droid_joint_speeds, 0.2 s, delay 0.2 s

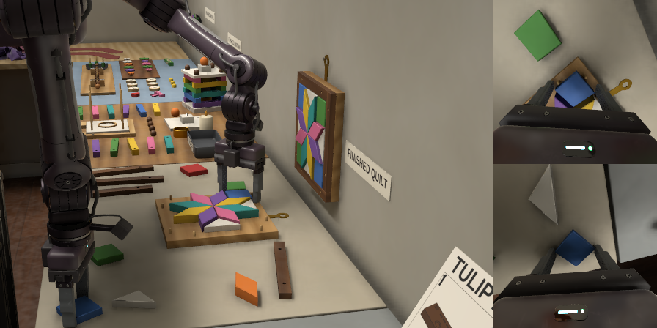R joints 24 82 -111 117 -4 -34 -71, 95 -335 16, 0 0 -100, -24 -97 0, 76. L joints 57 18 -93 67 -64 -23 -1, 459 76 33, 0 0 -100, 71 -71 0, 83. Torso joints 891. Base. Camera 151 -1359 600, 21 92 -32, 98 -22 1

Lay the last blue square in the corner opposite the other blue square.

[0.01, 0.07, 0.01, 0.07, -0.02, -0.01, -0.02, 0.35, 0.00, 0.00, 0.00, 0.00, 0.00, 0.00, 0.00, 0.25, 0.000, 0.000, 0.000, 0.00]
